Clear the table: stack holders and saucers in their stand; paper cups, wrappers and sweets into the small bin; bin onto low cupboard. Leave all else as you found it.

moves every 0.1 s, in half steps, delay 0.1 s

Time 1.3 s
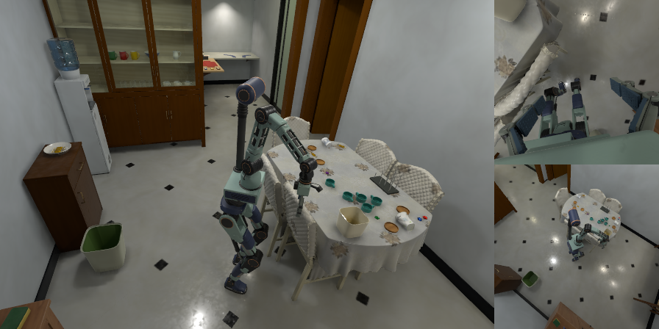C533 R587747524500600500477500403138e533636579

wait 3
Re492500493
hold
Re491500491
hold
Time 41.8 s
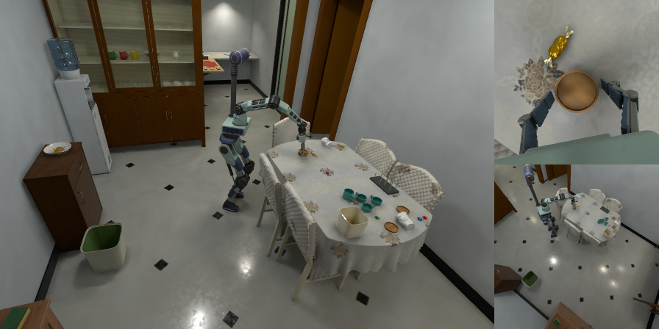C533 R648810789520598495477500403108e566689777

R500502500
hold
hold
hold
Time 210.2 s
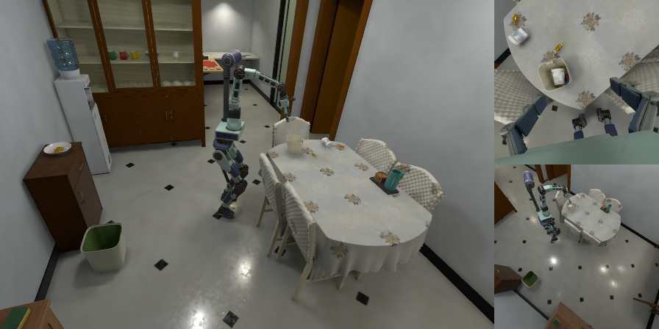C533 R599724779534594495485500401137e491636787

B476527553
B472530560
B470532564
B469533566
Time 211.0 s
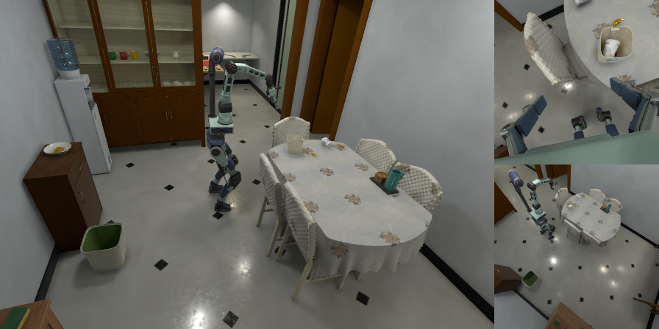C533 R574724853533594507521499402137e472636820

B478524549
B482520540
B487515530
B492510519
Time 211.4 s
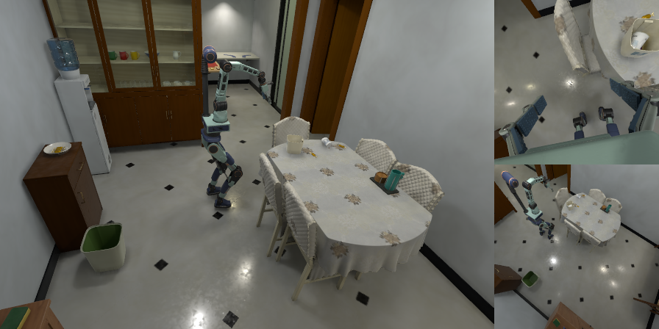C533 R558724877532594511535499406137e460636832

B497504508
B504503503
B511507505
B519514510
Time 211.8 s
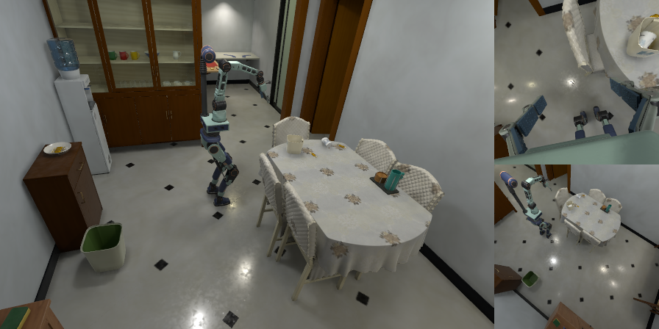C533 R556723882532594513537500407137e457636834

B526521514
B532526518
B537529521
B542533524
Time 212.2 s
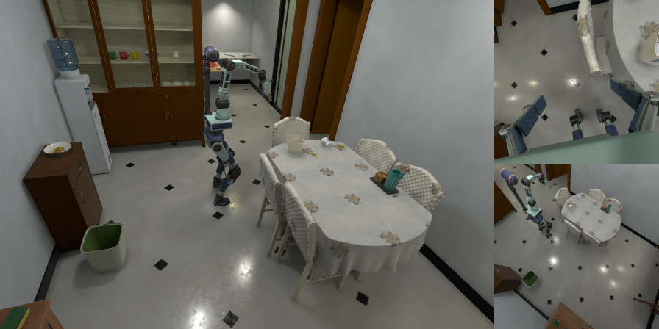C533 R561724901531594514541500409137e464636846

B545535525
B546536526
B547537526
B545536525
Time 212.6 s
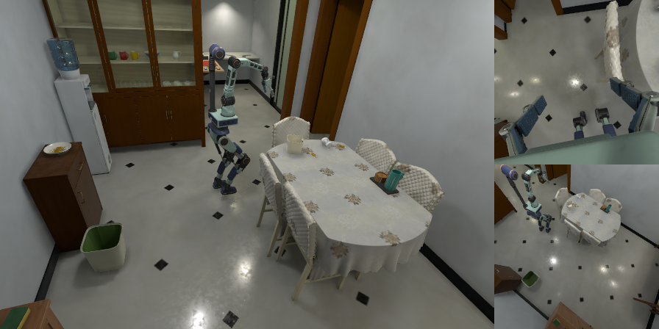C533 R569724936530594516549500413137e478636876

R500500500 B544535525
B541532523
B536528520
B530523517
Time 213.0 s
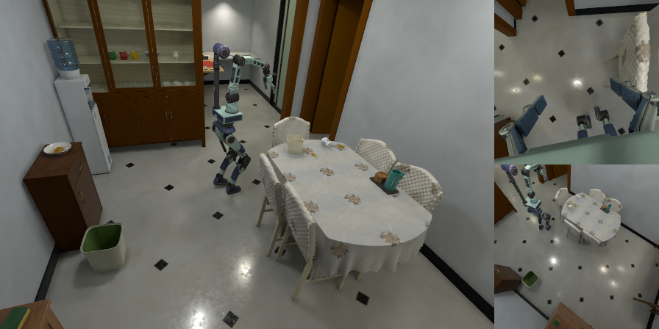C533 R573724962529594518554500416137e485636894

B524518514
B517513510
B510507505
B504503500
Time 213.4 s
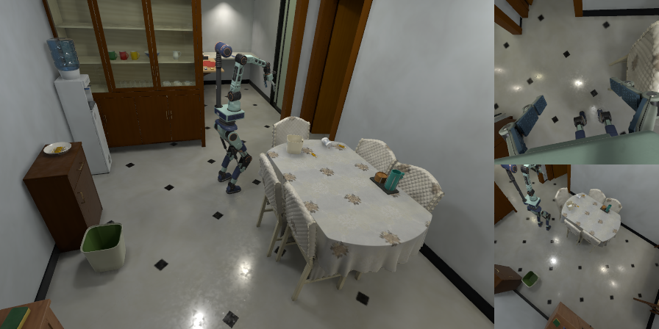C533 R574724977528594519558500418137e490636907

B503503494
B506506487
B512510479
B517514472
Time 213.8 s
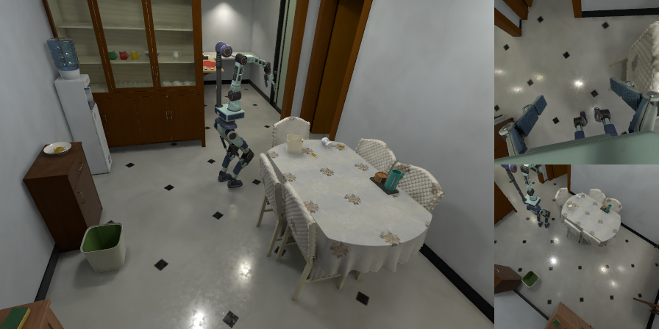C533 R576724977528594519556500417137e490636910

B521518466
B524521460
B527523454
B531526447
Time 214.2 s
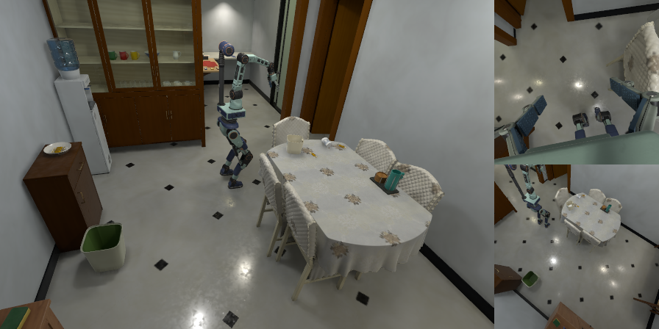C533 R587724977530594516546500411137e494636919

B534528442
B537529438
B539531435
B541533431
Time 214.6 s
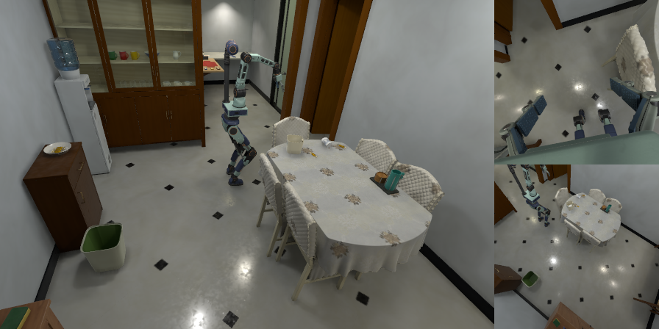C533 R604724974533594510529500404137e501636932

B542534429
B543534427
B545535425
B546536424
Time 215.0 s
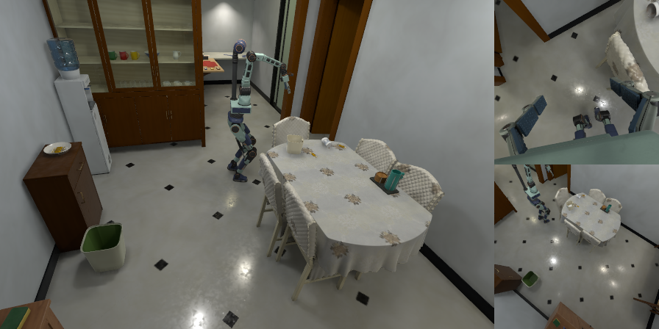C533 R623724966534594503508500400137e514636948

B546536424
B544535426
B542534429
B541533431
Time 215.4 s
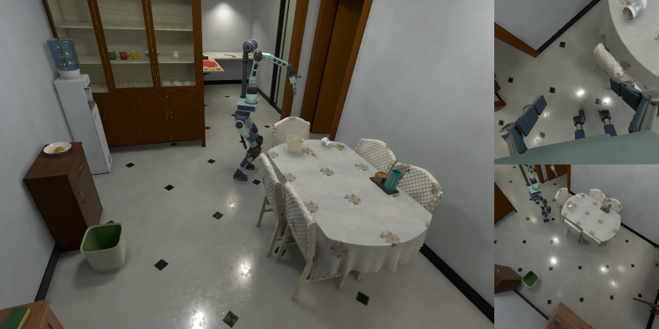C533 R642724953534594495485500401137e531636960

B540531433
B538530436
B535528441
B532527445
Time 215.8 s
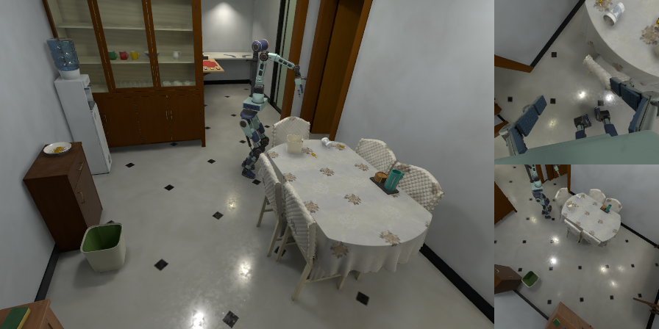C533 R655724939532594488466500406137e548636968

B529524450
B525521457
B521518464
B517515470
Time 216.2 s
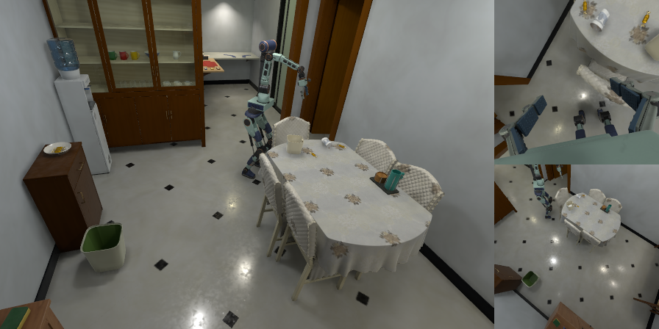C533 R662724927530594484452500412137e562636971

B513512477
B509508484
B505505491
hold
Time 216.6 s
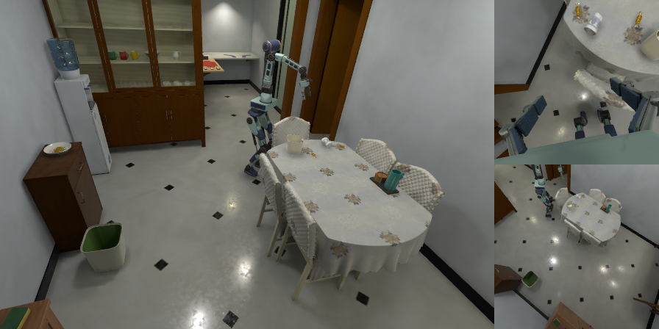C533 R665724922529594482447500415137e569636972

hold
hold
hold
hold
B502502495
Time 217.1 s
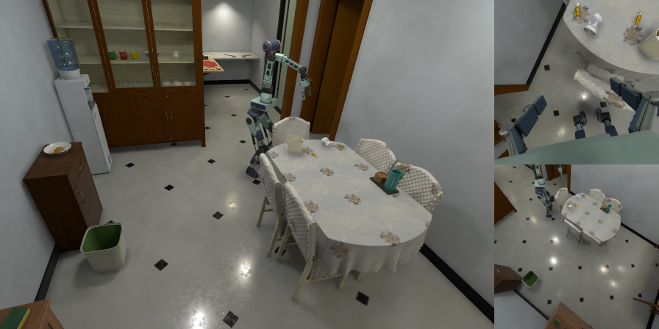C533 R665724922529594482447500415137e569636973

B506506485
B512512473
B517517461
B522520451
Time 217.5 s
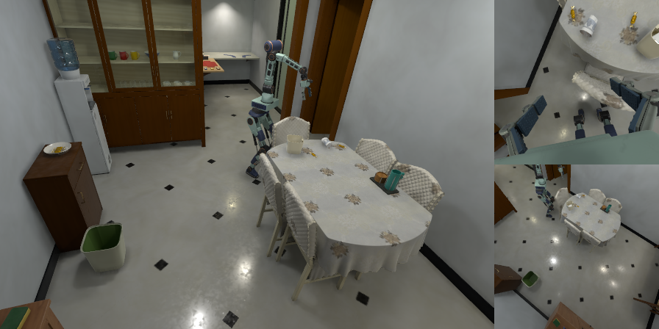C533 R666724917528594480442500419137e572636973

B525523443
B529526434
B532528428
B534530425
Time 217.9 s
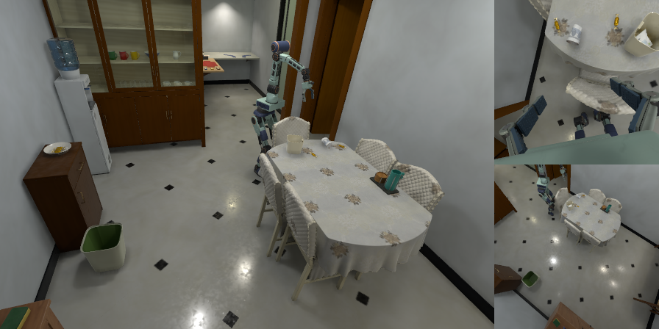C533 R666724901524594475428500430137e583636973

B534530423
B534531422
B534530424
B532528428
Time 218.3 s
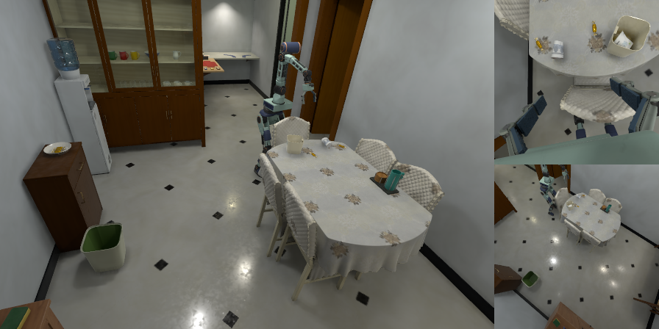C533 R663724880517594471414500449137e599636970

B530526433
B527524439
B523521448
B518517458
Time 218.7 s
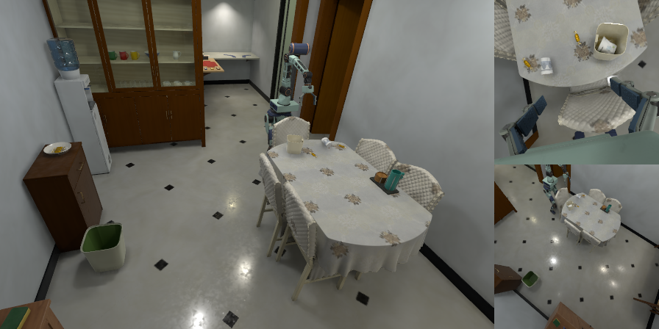C533 R656724864511594468406500467137e611636964

B513513468
B508509479
hold
hold
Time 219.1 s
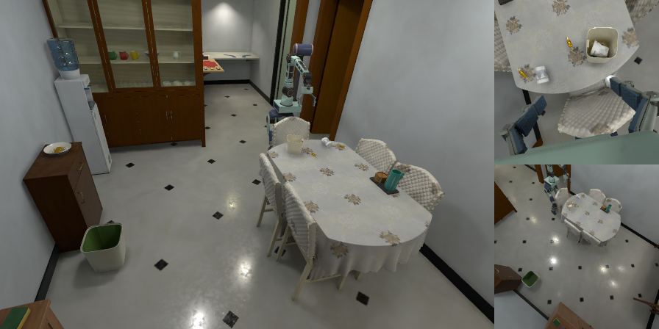C533 R653724858508594467403500475137e617636961

hold
hold
hold
R503512488500500500493
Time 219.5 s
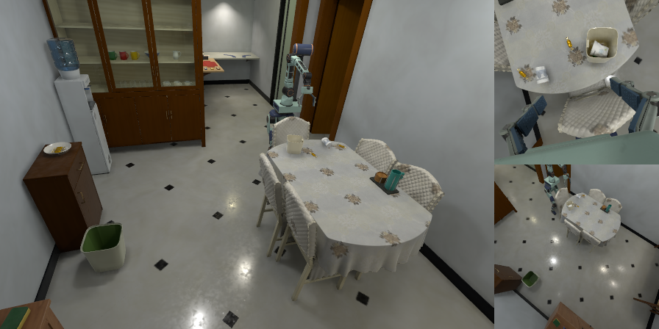C533 R653724858508594467403500475137e617636961

R507528472502498499500
R510538465503498501484
R512550450503498501500
R520568433503496501482
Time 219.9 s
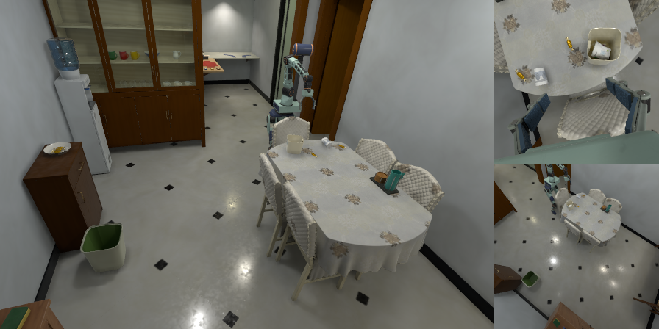C533 R654730852508595469403500474121e610638951

R520584420504494500500
R521588417504494500482
R522584419503494501500
R521584417501496502482
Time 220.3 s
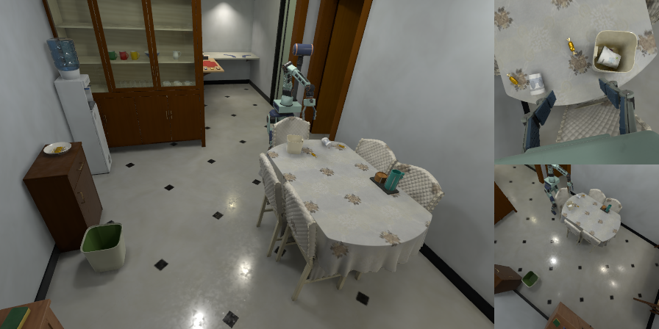C533 R659748835509596473405500470097e605650925

R520584416500496500500
R523584417502494499482e517586413
R521584417503494501500e523594417
R520584416501496502482e533598428
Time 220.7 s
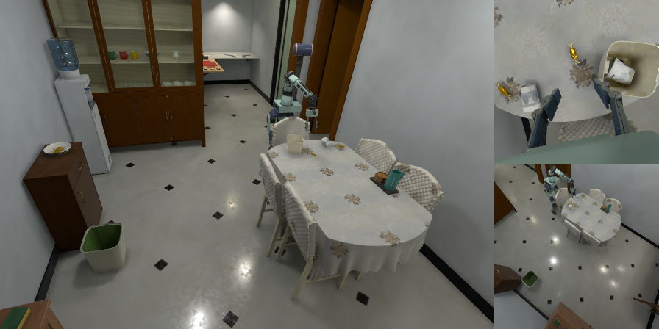C533 R664767817509597477406500465073e610668904

R520582416500496500500
R519580416502496499487
R516578424500496500500
R513574439500496500496
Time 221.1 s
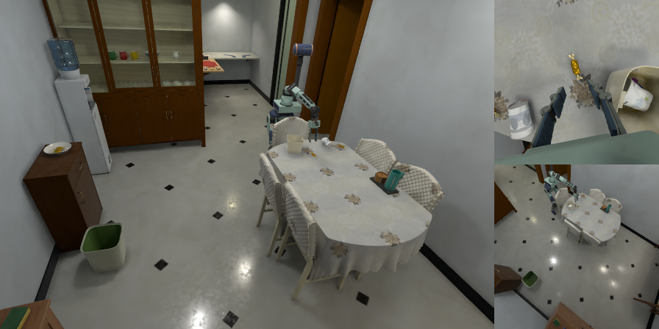C533 R669785800508598481407501462053e620692888

R508558456498498501500
R503544472
R501528482497500499500
R498518490
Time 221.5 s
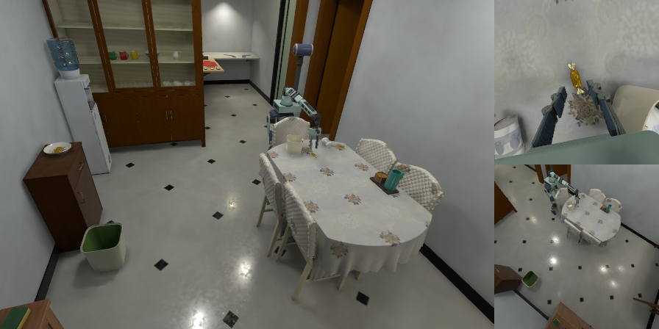C533 R672797792508598481408500461051e630711884

R500510496
R499504498
hold
R500500500
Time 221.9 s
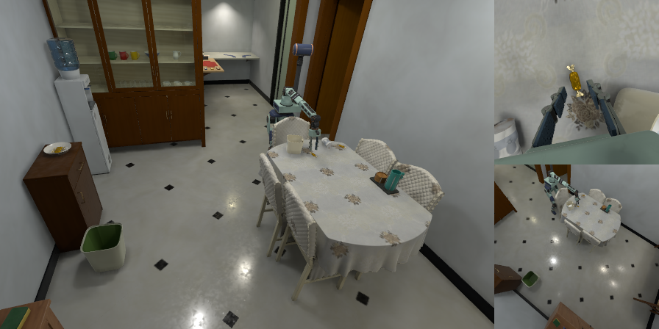C533 R671800791508598481408500460051e631713883

R500500500
hold
hold
R505510496
R510522489500498500497
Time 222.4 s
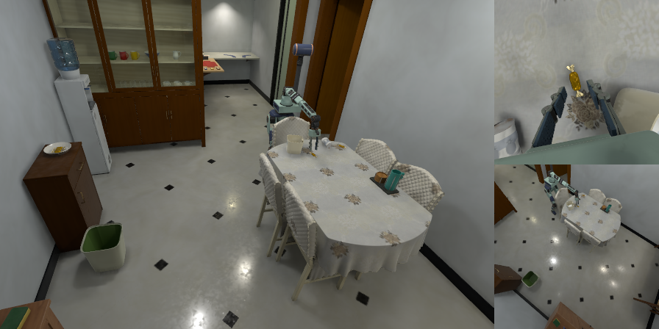C533 R671800791508598481408500460051e631713883

R512534488
R507540492501500502496
R504536494
R503530497498500501494
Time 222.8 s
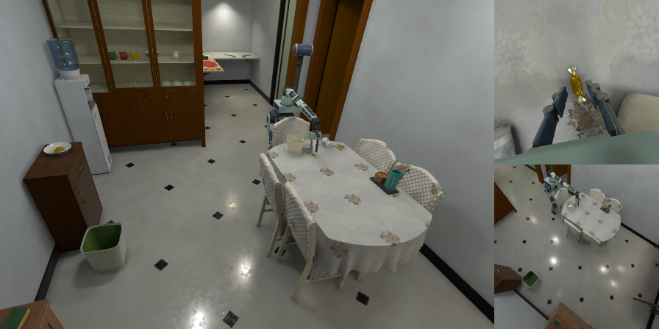C533 R673806789508598481408500460047e638723883

R500522500
R500516500
R499510498
hold
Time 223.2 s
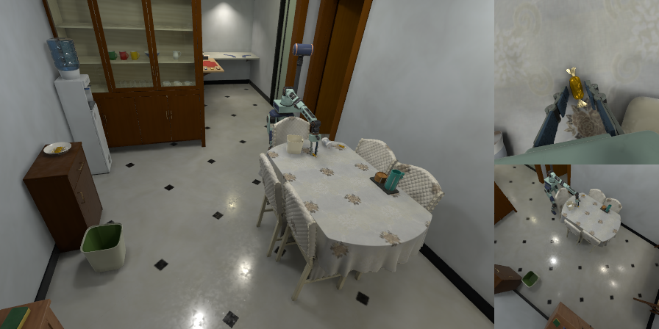C533 R674811789508598481408500460041e639727884

hold
R500504500
R500502500500500500490
R500502500500500500490
R500502500500500500490
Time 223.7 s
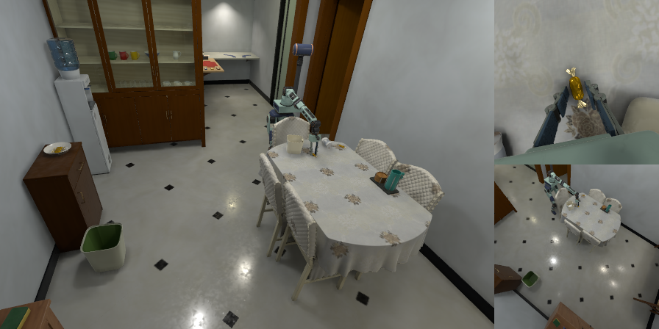C533 R674811789508598481408500460039e639727884

R500502500500500500490
R500502500500500500490
R500500500500500500497
hold
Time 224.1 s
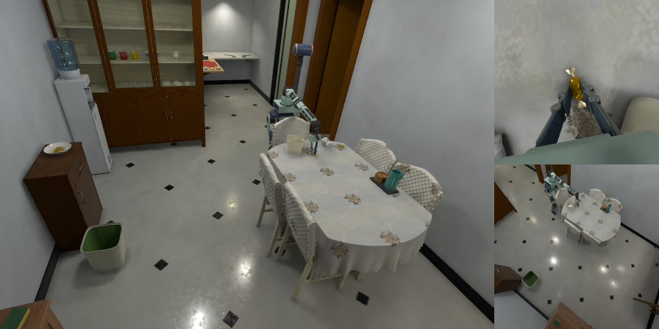C533 R674811789508598480408499460024e639727884

hold
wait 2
R500476500
R500448500
R499422498
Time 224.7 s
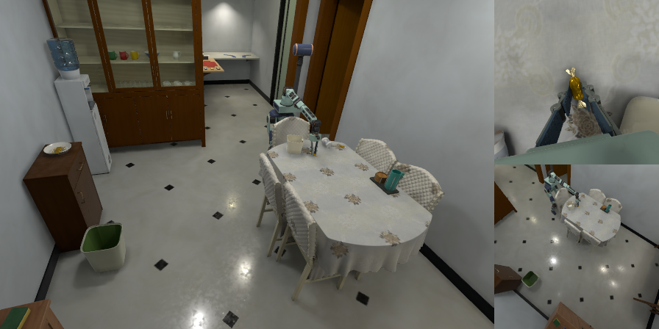C533 R674808789508598480408499460024e638725883

R498412501
R493408503502502499500
R480412505502506499500
R456420509502514499500e451434509
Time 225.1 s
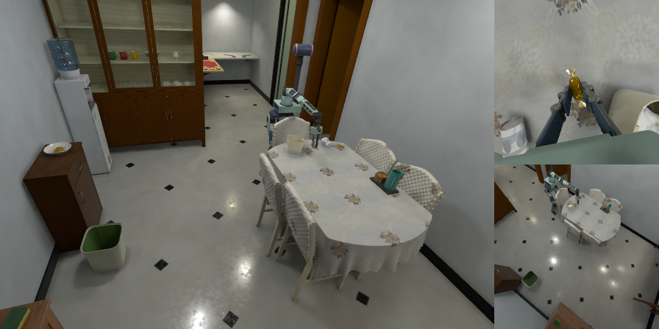C533 R672789789508598480408500461024e636713884

R431428517500520500497e425424510
R409440522500526500500
R397456526502530499500
R389464527504532498500
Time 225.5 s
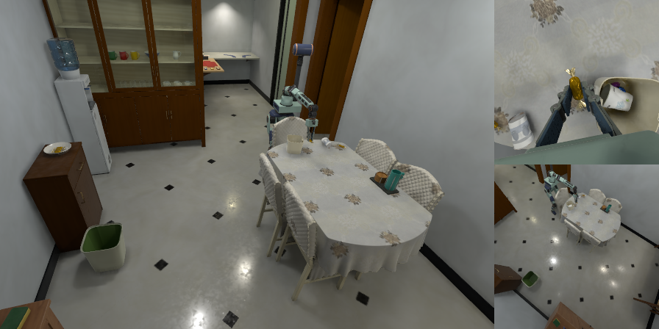C533 R656775793504598479403499477024e622697887

R393468525502532499500
R403478523502528499500
R419492520502524499500
R447508514503516501500
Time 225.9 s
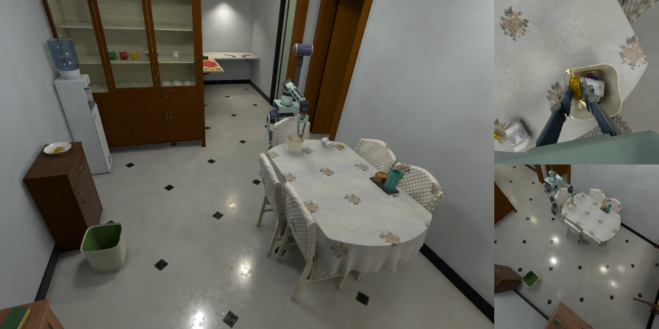C533 R634769798501598479400501499024e607684893

R475518507503508501500
R492516502
R497510499
hold
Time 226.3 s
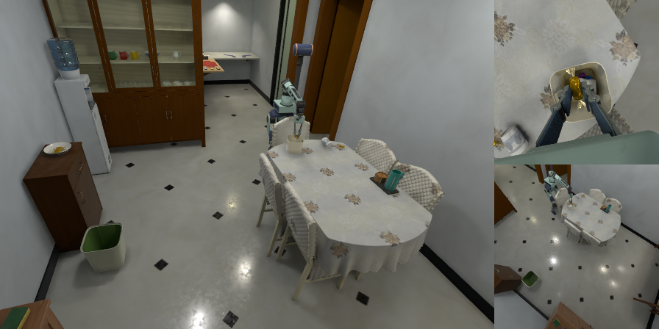C533 R628772799499598480400500505024e604683895

hold
hold
R498500501498482501500
R497502499498460501500
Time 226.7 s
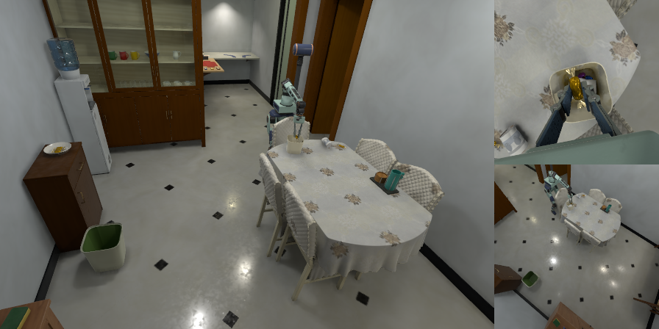C533 R628772799500598480400500503024e604684894

R497502497500446500500e466524498
R498504496500436500500
R497506497499432498500
R497504497499430498500
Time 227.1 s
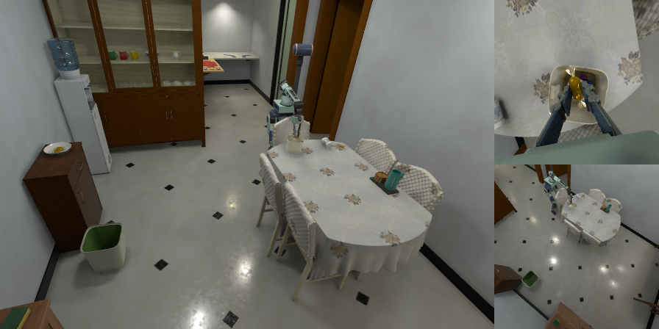C533 R628773798508598481408500461024e598687894

R497506497498430501500
R498508496498432501500
R498508496500432500500
R497510497500430500500
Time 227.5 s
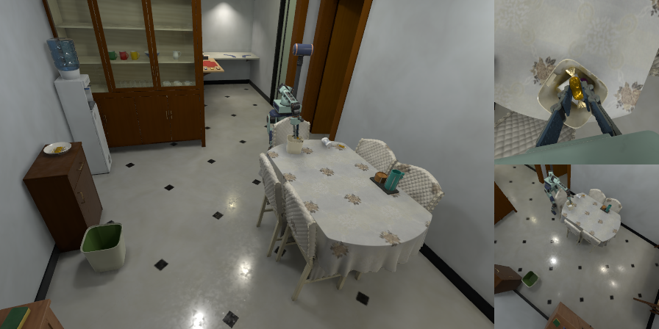C533 R627774798517598487439500421024e595695892

R497512497500430500500
R497518499498434501500
R499538498498452501500
R499558498500472500500
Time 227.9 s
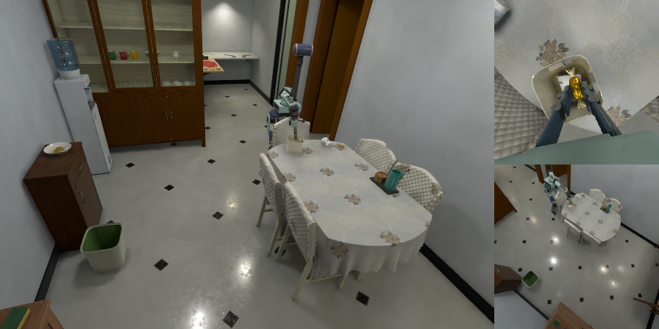C533 R627778797521598497485500401024e601705887

R498562501500488500500
R500550500498498501516
R498526501498500501500
hold
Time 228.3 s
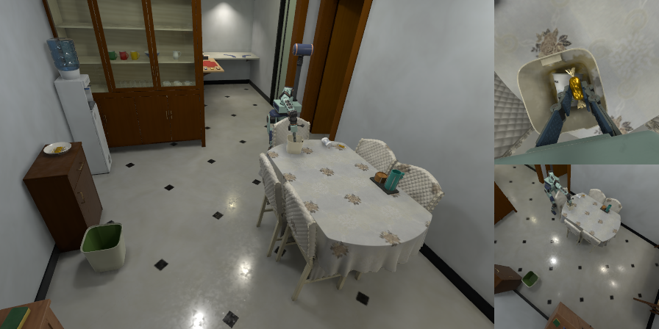C533 R626789797521598498493500400027e602713885

hold
hold
hold
R502466499
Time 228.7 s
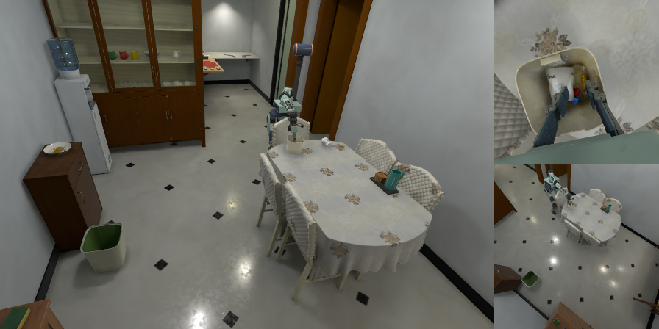C533 R626790797521598498494500400040e602713885

R504432500
R528418509500504500500e503458505
R560432516502508499503e499456512
R591466526502512499500
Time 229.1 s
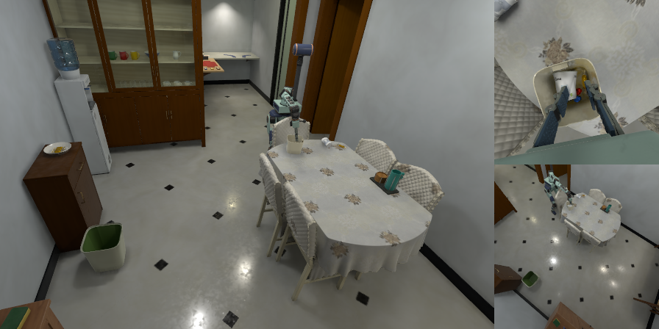C533 R631776798521598498491499400040e602707886

R612498532500516500500
R621514537500516500500
R620512535500516500500
R620512535502516499500e539482499
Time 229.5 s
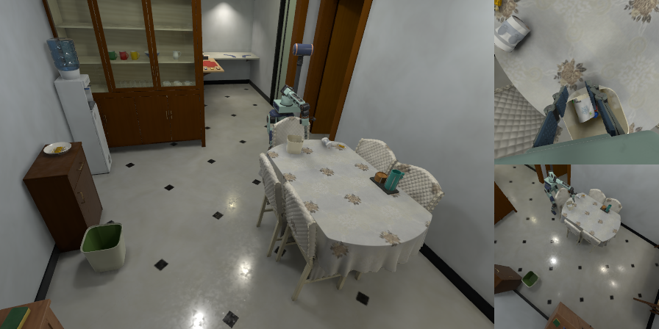C533 R655775806520598495480499402043e604698888

R618512536502516499500e544490495
R618514536502516499500
R620514535499516498503
R620514535499516498500
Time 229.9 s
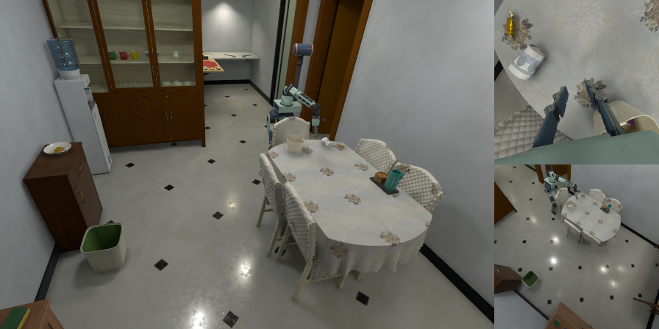C533 R681778814520598493468500405043e614694888

R621512537500516500500
R620512535500516500500e577508500
R620514535500518500500
R618514536500518500500
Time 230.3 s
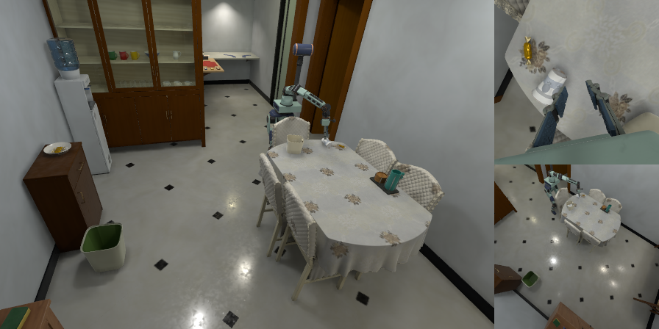C533 R707781822518598491456500410046e631694888

R622514536499516498500
R620516535499516498503
R617514534500516500500
R618514536500516500500e602546530
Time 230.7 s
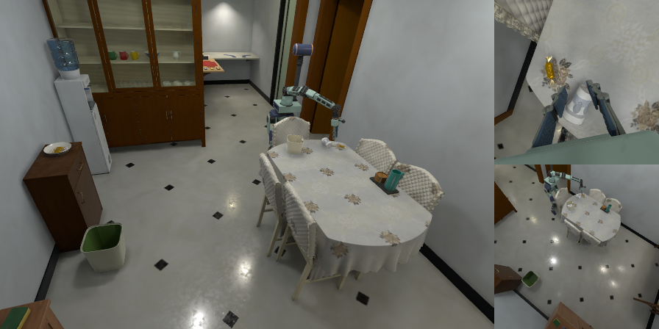C533 R733784830517598489445500416049e651698891

R613518534499516498500e599556533
R582532524497512499500
R551546516498506501500
R524550504
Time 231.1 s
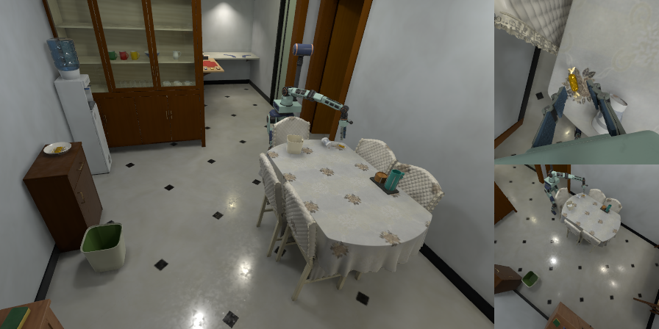C533 R754790837516598487437500422049e672710898

R509546500499500498500
R501532497
R499520498
R500510500
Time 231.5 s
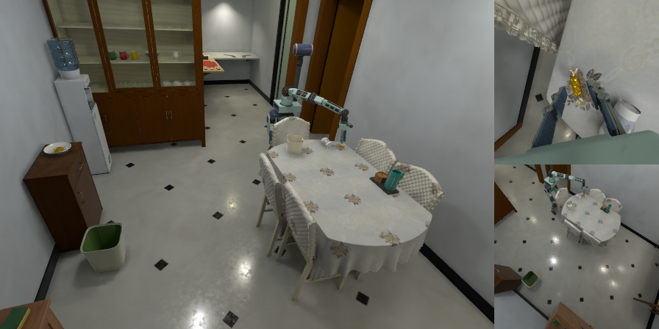C533 R755799837516598487437500423049e677717900

R500504500
hold
hold
hold
R500514504
